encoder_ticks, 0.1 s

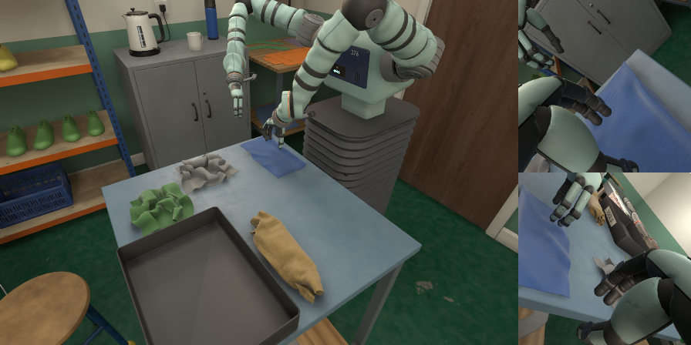R joints 111 85 -128 124 14 5 68, 447 -192 91, 13 22 -97, 48 84 26, 31, tips 13 18 104, 18 61 105, 3 61 105. L joints 132 31 -142 111 63 18 32, 421 9 62, 0 -2 -100, -3 100 -2, 52, tips 13 -7 104, 18 -71 105, 3 -71 105. Torso joints 202. Base. Camera 912 711 576, -42 -68 -60, -85 53 -1
3306,3015,597,3460,2212,2100,2821,31,13,18,104,18,61,105,3,61,105,3545,2406,433,3313,2765,2258,2413,52,13,-7,104,18,-71,105,3,-71,105,202,0,0,2048

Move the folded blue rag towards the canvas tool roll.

3309,3015,595,3460,2213,2099,2823,31,13,18,104,17,61,105,3,61,105,3538,2409,440,3311,2761,2250,2417,52,13,-7,104,18,-71,105,3,-72,105,202,0,0,2048
